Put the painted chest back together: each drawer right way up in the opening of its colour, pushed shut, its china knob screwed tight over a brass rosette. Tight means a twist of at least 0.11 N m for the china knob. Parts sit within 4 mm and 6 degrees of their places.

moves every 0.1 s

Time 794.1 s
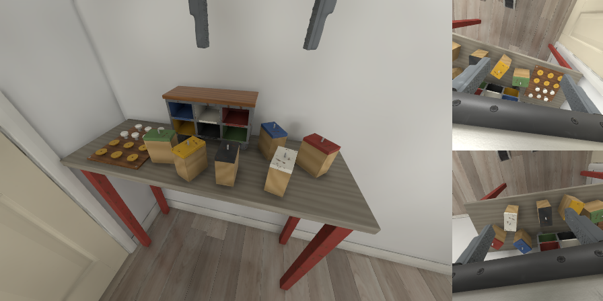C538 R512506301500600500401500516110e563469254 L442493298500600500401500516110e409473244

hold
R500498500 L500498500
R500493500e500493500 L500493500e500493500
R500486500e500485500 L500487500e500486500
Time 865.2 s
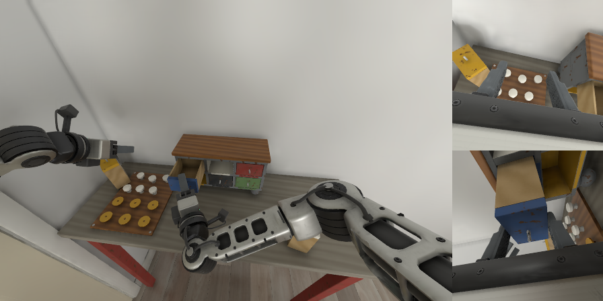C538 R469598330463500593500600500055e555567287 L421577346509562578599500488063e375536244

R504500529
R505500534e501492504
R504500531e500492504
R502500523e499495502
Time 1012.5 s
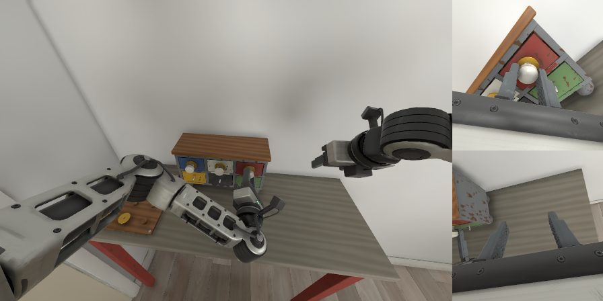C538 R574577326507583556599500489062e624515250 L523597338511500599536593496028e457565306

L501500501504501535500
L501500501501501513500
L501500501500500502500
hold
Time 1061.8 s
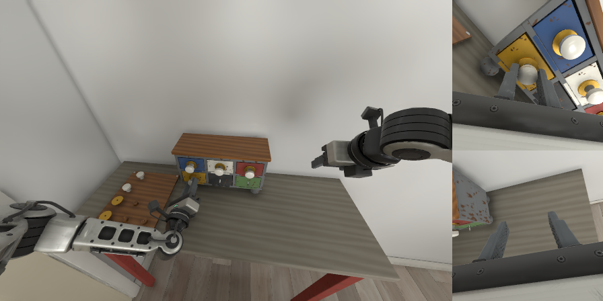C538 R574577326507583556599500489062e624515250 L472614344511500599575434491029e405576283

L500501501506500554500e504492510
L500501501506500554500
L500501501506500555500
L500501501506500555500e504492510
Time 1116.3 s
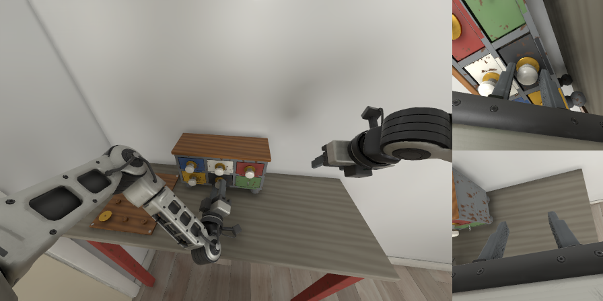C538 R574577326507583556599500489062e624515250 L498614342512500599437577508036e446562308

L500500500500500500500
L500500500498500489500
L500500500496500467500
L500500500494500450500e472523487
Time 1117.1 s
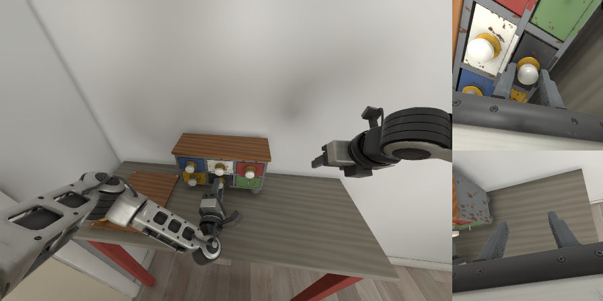C538 R574577326507583556599500489062e624515250 L498614342512500599535594496036e432575299

L500500500494500444500
L500500500494500444500
L500500500494500444500e492511488
L500500500494501444500
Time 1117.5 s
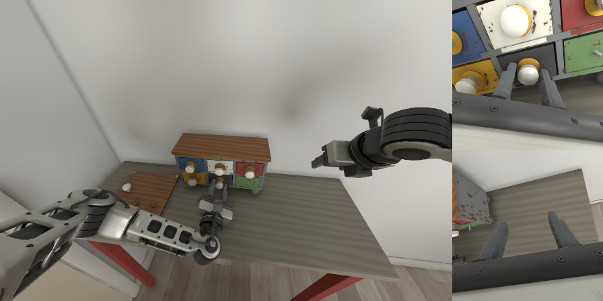C538 R574577326507583556599500489062e624515250 L498614342511500599593536490036e428581293

L500500500494501444500
L500500500493500444500
L500500500493500444500e496510488
L500500500493500444500
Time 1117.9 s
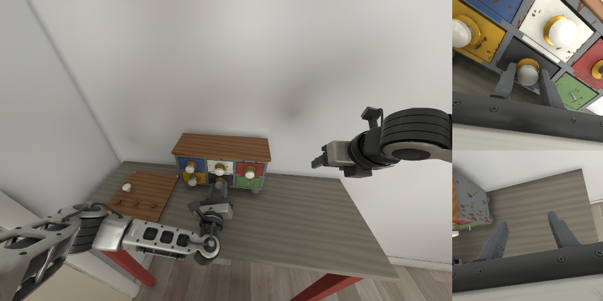C538 R574577326507583556599500489062e624515250 L498614342512500599589455490036e425586287

L500500500493500443500
L500500499493500443500e497510488
L500500499494500444500
L500500500494500444500
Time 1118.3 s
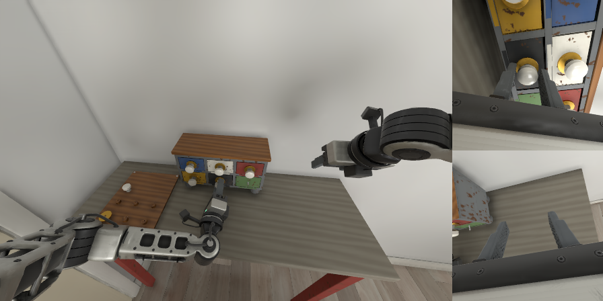C538 R574577326507583556599500489062e624515250 L498614342512500599526403497036e423590281

L500501500493500444500e499508488
L500500500494500454488
L500500500497500476500
L500500500
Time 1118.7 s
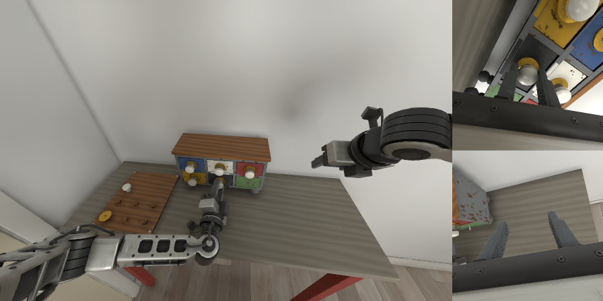C538 R574577326507583556599500489062e624515250 L498614342512500599464407504029e423593277

hold
L500500500501500511500
L500500500504500532500
L500500500506500549500e502492513
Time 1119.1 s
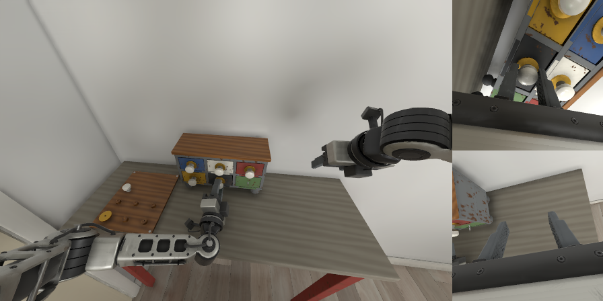C538 R574577326507583556599500489062e624515250 L498614342512500599484401502029e423592278

L500500500507500556500
L500500500507500556500
L500500501507500556500e503490514
L500500501507500556500
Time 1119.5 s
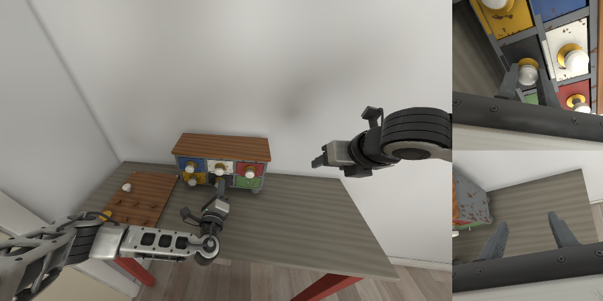C538 R574577326507583556599500489062e624515250 L498614342512500599562422492029e424588284

L500500501506500557500
L500500500506500557500e505488514
L500500500506500556500
L500500500507500556500
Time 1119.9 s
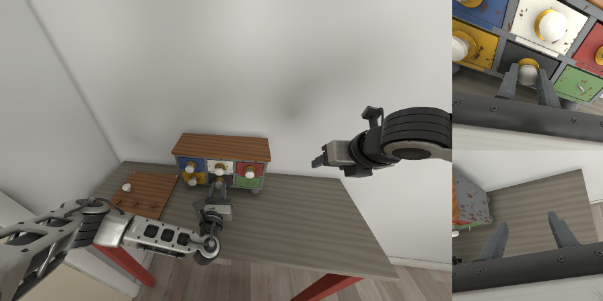C538 R574577326507583556599500489062e624515250 L498614342512500599599494488029e426583290

L500501500507500556500e508488514
L500500501507500556500
L500500501506500556500
L500500501506500556500e510486513
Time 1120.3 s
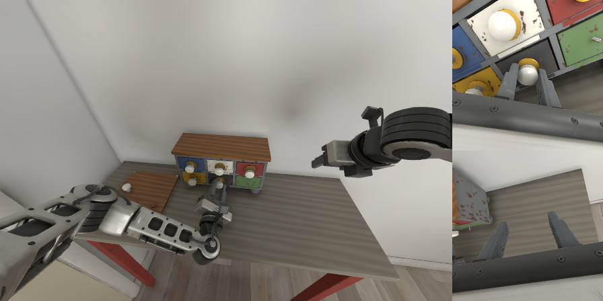C538 R574577326507583556599500489062e624515250 L498614342512500599570570492029e429578296

L499501500507500557500
L499501500507500557500
L499500501506499556500e515484514
L499500501506499553500
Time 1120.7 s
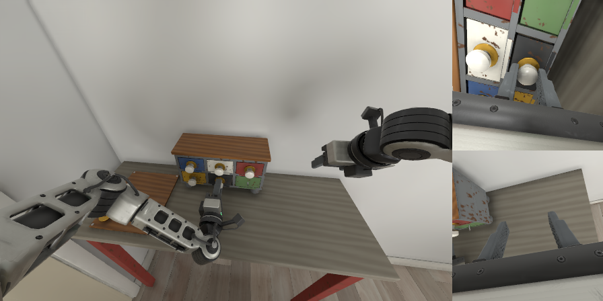C538 R574577326507583556599500489062e624515250 L498614342512500599495600501029e435571302

L499500501505500547500
L500501500504500542500e526478514
L500500500503500530500e532473515
L499500501501499514500
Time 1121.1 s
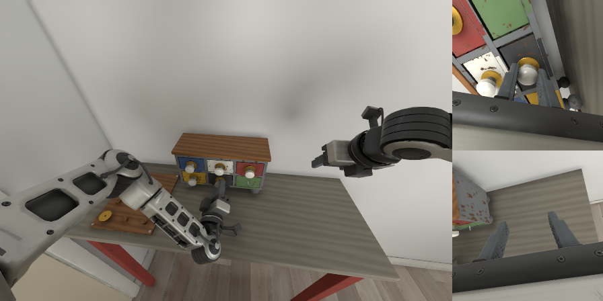C538 R574577326507583556599500489062e624515250 L498614342512500599439579508029e445563307

hold
hold
L500500500500500500500
hold
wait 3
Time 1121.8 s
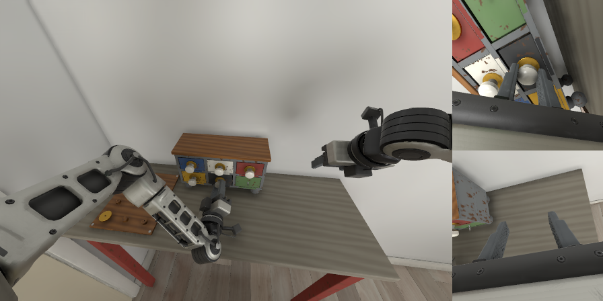C538 R574577326507583556599500489062e624515250 L498614342512500599436577508029e446562308

L500500500500500500510
L500500500500500500507
hold
L500500500
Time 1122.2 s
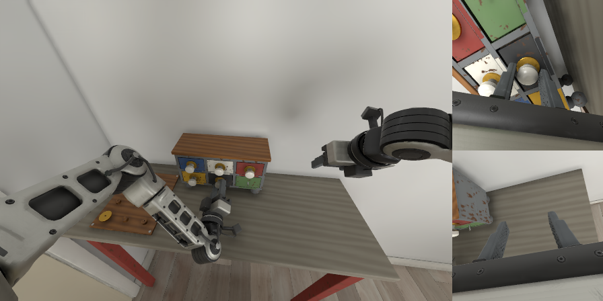C538 R574577326507583556599500489062e624515250 L498614342512500599436577508036e446562308

L500500500498500489500
L500500500496500467500
L500501500494500450500e474522488
L500501500493500444500e467530480
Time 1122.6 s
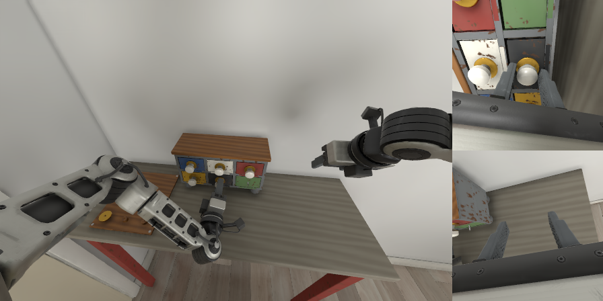C538 R574577326507583556599500489062e624515250 L498614342512500599484599502036e440566305

L499500500494500444500
L499499500494500444500
L500500500494500444500
L501500500494500444500
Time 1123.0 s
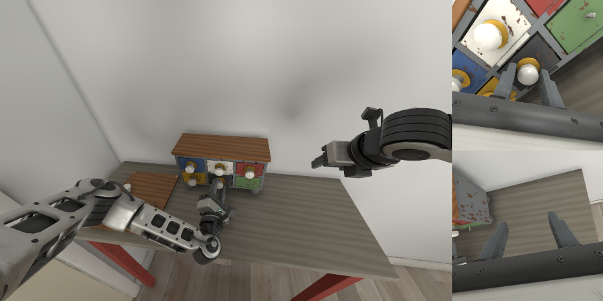C538 R574578326507583556599500489062e624515250 L498615342511500599562578493036e431576297

L500500499494500444500
L500500500493501444500
L500500500493501444500e492511488
L500500500494500444500
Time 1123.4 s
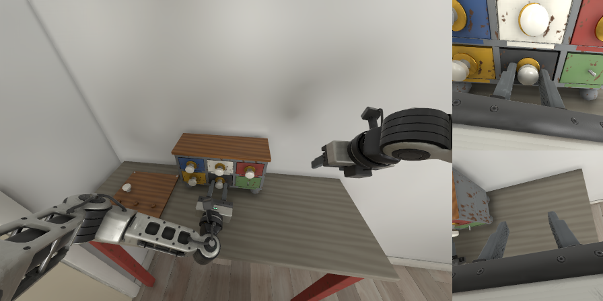C538 R574578326507583556599500489062e624515250 L498614342512500599598516488036e426582291

L500500500494499444500
L500500500493500444500e496510488
L500500499493500443500
L500500499494500443500
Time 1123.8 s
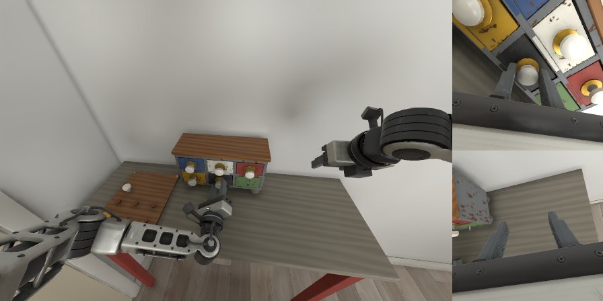C538 R574577326507583556599500489062e624515250 L498614342512500599570429492036e424587286

L500500500494500444500e497509488
L500500500493500444500
L500500500493500444500
L500500500493500444500e498509488
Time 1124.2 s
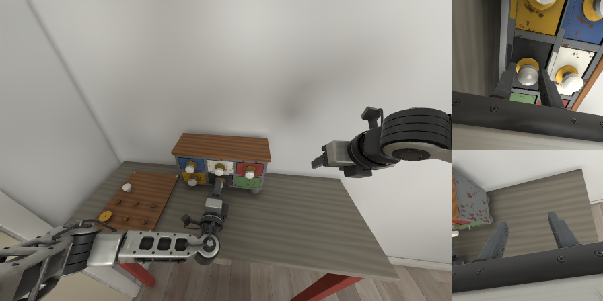C538 R574578326507583556599500489062e624515250 L498615342512500599505400500036e423591280

L500500500495500454488
L500500500497500476500
L500500500499500493500
hold
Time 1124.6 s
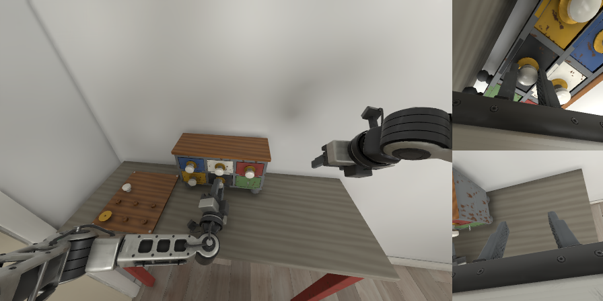C538 R574577326507583556599500489062e624515250 L498614342512500599464407504028e423593277

L500500500502500511500
L500500500504500533500e501494509
L500500500506500549500
L500500500507500555500
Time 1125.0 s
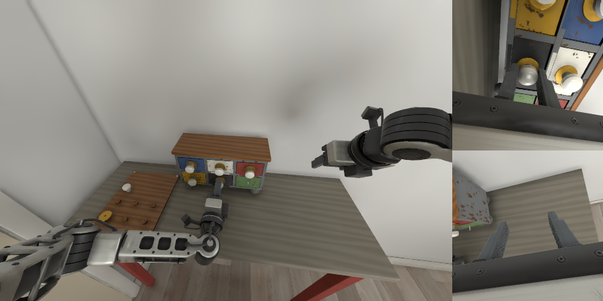C538 R574577326507583556599500489062e624515250 L498614342512500599514401498028e423591280

L500500500506500556500e502490514
L500500500506500557500
L500500500507500557500
L500501501507500556500e505489514
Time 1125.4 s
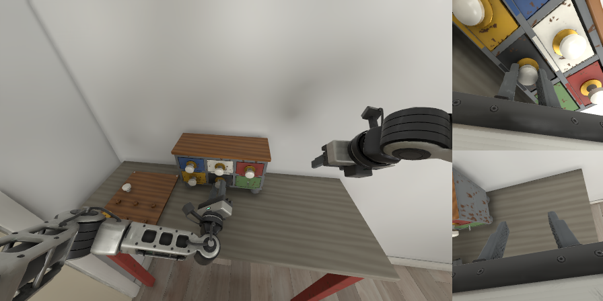C538 R574577326507583556599500489062e624515250 L498614342512500599577437491028e424587285

L500500501506500556500
L500500501506500556500
L500501500507500556500e506488514
L500501500507500557500
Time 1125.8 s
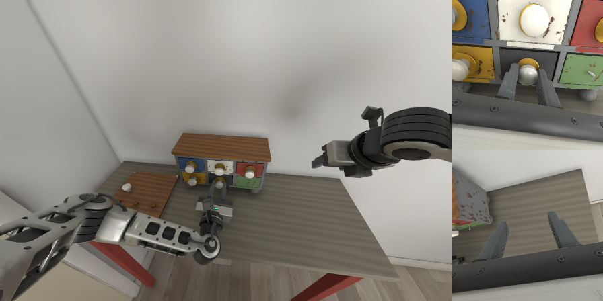C538 R574577326507583556599500489062e624515250 L498614342512500599598515488028e427582292

L500501501506500557500
L499500501506500556500e509486513
L499501501507500556500
L499500501507500556500
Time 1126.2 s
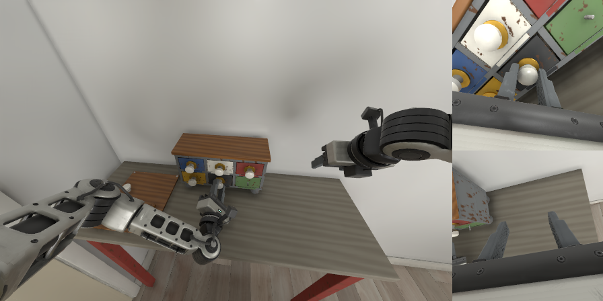C538 R574578326507583556599500489062e624515250 L498614342512499599545589495028e430576297

L499500501506499556500e513485514
L499500501506499556500
L499500501506500554500
L499500501506500547500
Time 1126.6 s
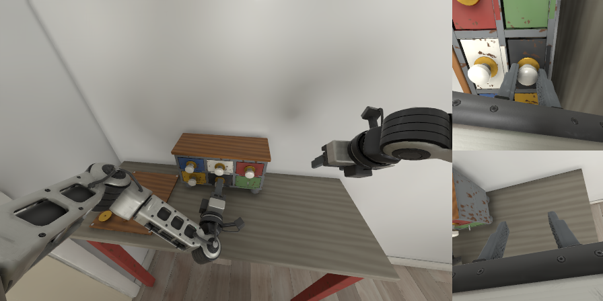C538 R574577326507583556599500489062e624515250 L498614342512500599467594504028e436570303

L500501500505500542500e528476515
L499500500503499530500e533472516
L499500501501499514500
hold
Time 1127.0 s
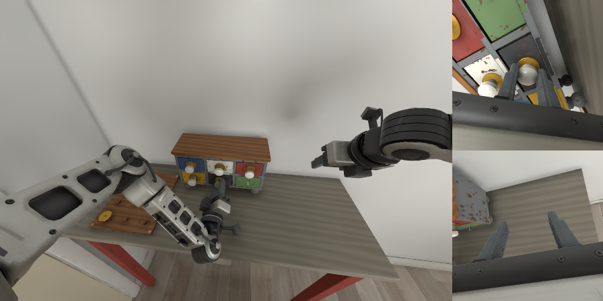C538 R574578326507583556599500489062e624515250 L498614342512500599437577508028e446562308

hold
L500500500500500500500
hold
hold
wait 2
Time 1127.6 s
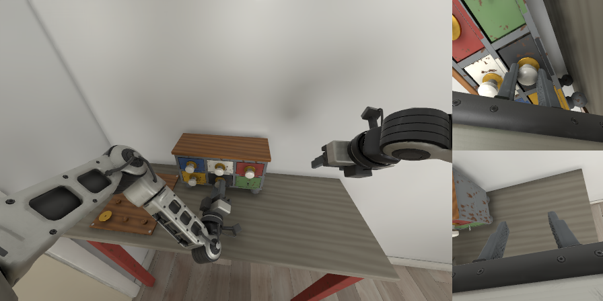C538 R574577326507583556599500489062e624515250 L498614342512500599436577508028e446562308

L500500500500500500510
L500500500500500500508
hold
L500500500
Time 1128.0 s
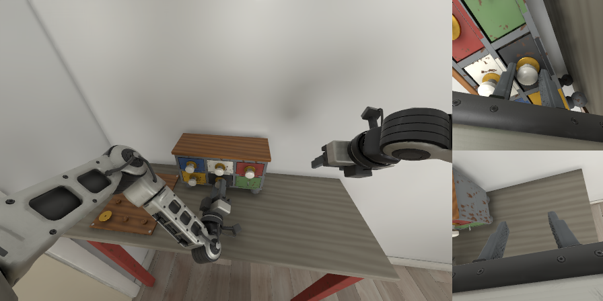C538 R574577326507583556599500489062e624515250 L498614342512500599436577508036e446562308

L500500500498500489500
L500500500496500467500
L500501500494500450500e474522488
L500501500493500444500e467530480
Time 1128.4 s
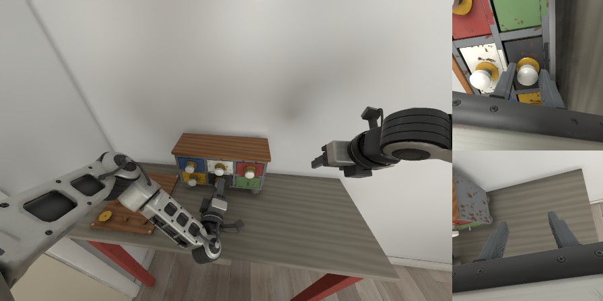C538 R574577326507583556599500489062e624515250 L498614342512500599473596503036e440566305

L499500500493500444500
L499499500494500444500
L500499500494500444500
L500500500494500444500
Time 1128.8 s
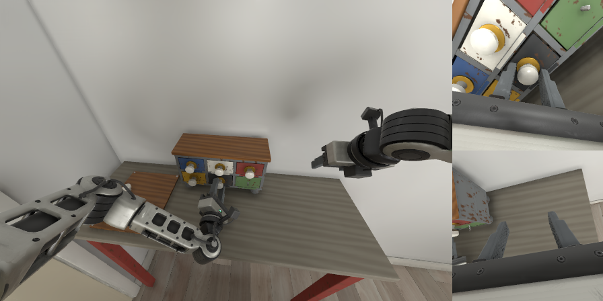C538 R574578326507583556599500489062e624515250 L497615342512500599554584494036e431576297

L500500500494500444500
L500500500494500444500
L501500500494500444500e493512488
L500500499493500444500
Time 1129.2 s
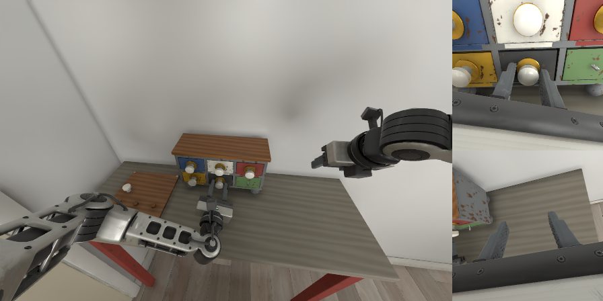C538 R574578326507583556599500489062e624515250 L498614342511500599596526489036e427582291

L500500500493500444500
L500500500494500444500e495510488
L500500500494500444500
L500500500494500443500
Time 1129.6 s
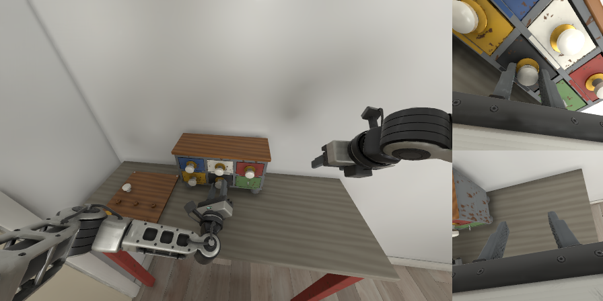C538 R574577326507583556599500489062e624515250 L498614342512500599578438491036e424587286

L500500499493500443500e497509487
L500500500493500444500
L500500500494500444500
L500501500494500444500e498509488
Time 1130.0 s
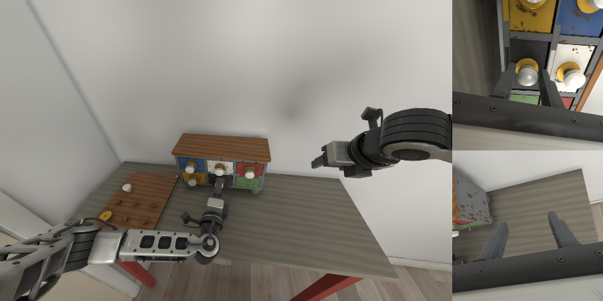C538 R574578326507583556599500489062e624515250 L498615342511500599505400499036e423591280

L500500500495500454487
L500500500497500476500
L500500500499500493500
hold
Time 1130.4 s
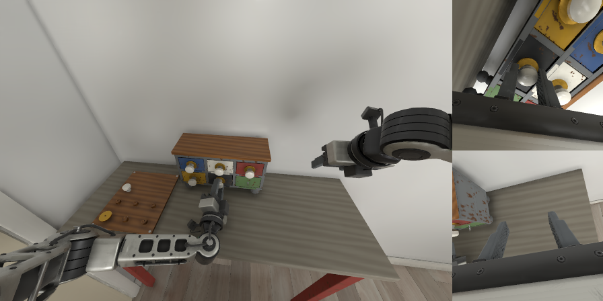C538 R574577326507583556599500489062e624515250 L497614342511500599464407504028e423593277

L500500500501500511500
L500500500504500533500e500494509
L500500500506500549500
L500500500506500555500
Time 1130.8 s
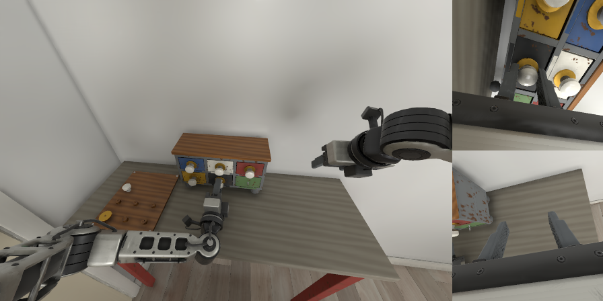C538 R574577326507583556599500489062e624515250 L498614342511500599494400500028e423591280

L500500500506500556500e502489514
L500500500506500557500
L500501500506500557500
L500501500506500556500e504489513
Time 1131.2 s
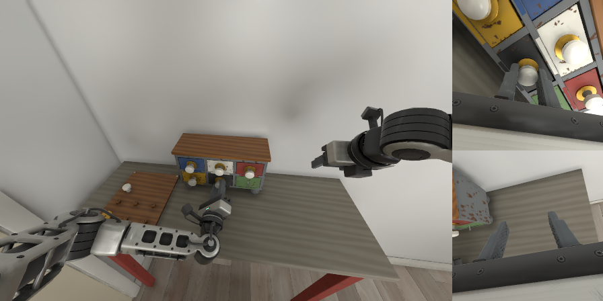C538 R574577326507583556599500489062e624515250 L498614342512499599577437490028e424587285

L500501501506500556500
L500501501506500557500
L500501501506500557500e506488514
L500501501506500556500
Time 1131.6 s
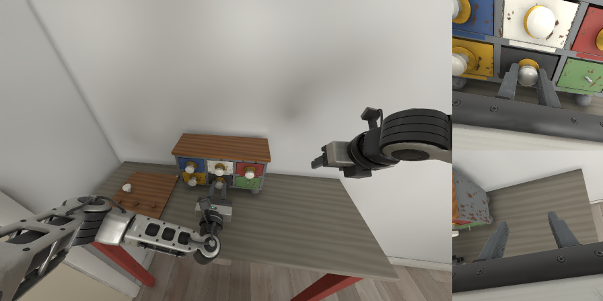C538 R574578326507583556599500489062e624515250 L498614342512499599599505488028e427582291

L499501501506500556500
L499501501506499556500e509486514
L499501501507499556500
L499501501507500557500
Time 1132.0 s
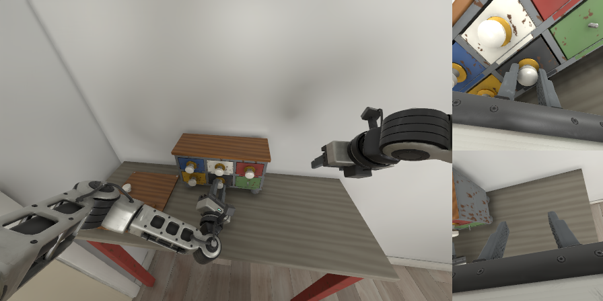C538 R574578326507583556599500489062e624515250 L498614342512500599563577493028e431577297

L499501501506500557500e512484514
L499500501506499556500
L499500501506499553500
L498500501506500547500
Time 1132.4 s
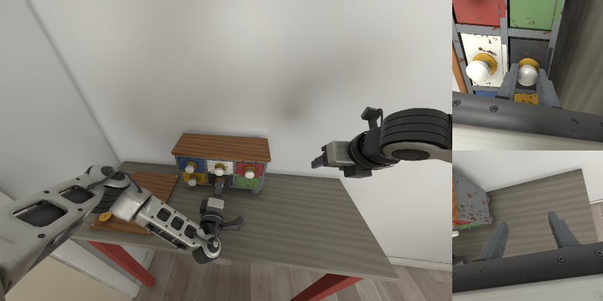C538 R574578326507583556599500489062e624515250 L498615342512500599476597503028e436570302

L499501500505500542500e527476516
L499500501503499530500e533473516
L499500501501499514500
hold
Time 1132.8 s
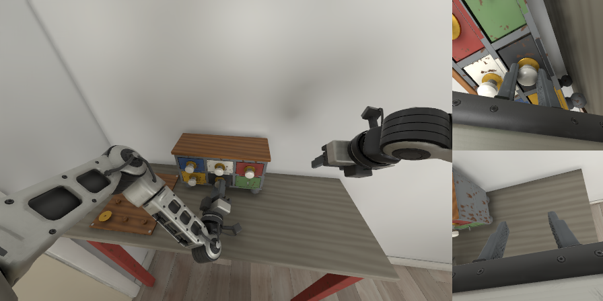C538 R574577326507583556599500489062e624515250 L498614342512500599437577508028e446562308

hold
L500500500500500500500
hold
hold
hold
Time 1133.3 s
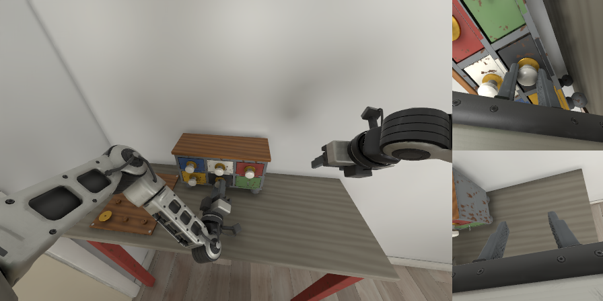C538 R574577326507583556599500489062e624515250 L498614342512500599436577508028e446562308

hold
L500500500500500499510
L500500500500500499508
hold
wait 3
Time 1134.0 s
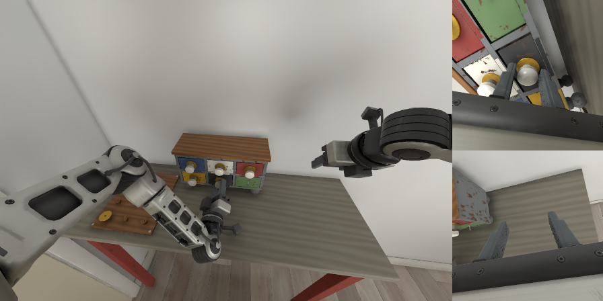C538 R574577326507583556599500489062e624515250 L498614342512500599437577508036e446562307

L500500500499500490500
L499500500496500469500
L499500500494500453500e475520489
L500500500493500447500e469528482
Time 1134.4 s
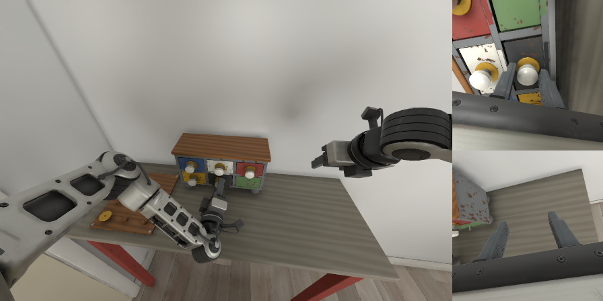C538 R574577326507583556599500489062e624515250 L498614342512500599462593504036e440566305

L500500500494500446500
L500500500494500447500
L500500500494500447500
L500500500494500446500
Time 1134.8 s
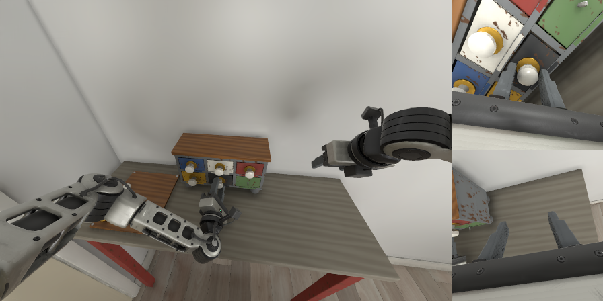C538 R574577326507583556599500489062e624515250 L498614343512500599549587494036e431575298

L500500500494500446500
L500500500494500447500
L500500500494500447500
L500500499494500446500e494511488
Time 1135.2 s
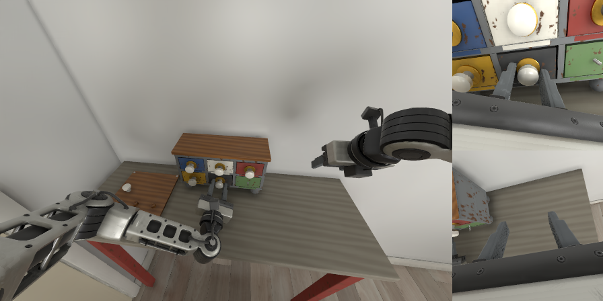C538 R574577326507583556599500489062e624515250 L498614343512500599593535489036e427582292

L500500499494500446500
L500500500494500446500
L500500500495500457487
L500500500497500478500
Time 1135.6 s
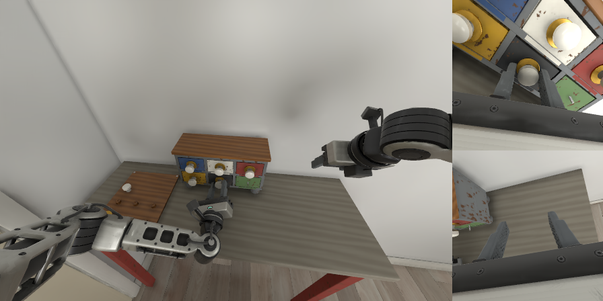C538 R574577326507583556599500489062e624515250 L498614342512500599588453490029e425586287

hold
L500500500500500499500
L500500500502500510500e502496505
L500500500504500531500
